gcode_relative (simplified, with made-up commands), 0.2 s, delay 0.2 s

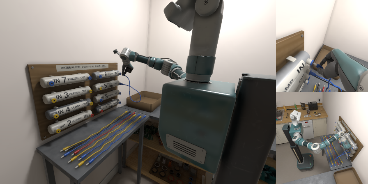R 719 -371 363, 41 -3 -91, 18 -98 11, 1, tips 16 36 124, 16 58 125, 7 45 63, -10 43 56, -22 42 51. Base. Camera -34 412 505, 58 -77 -27, -79 -61 5

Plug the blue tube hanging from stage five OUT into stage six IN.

G91 G1 X2.9 Y0.5 Z-0.1 A0.0 B0.0 C0.0 S0.0
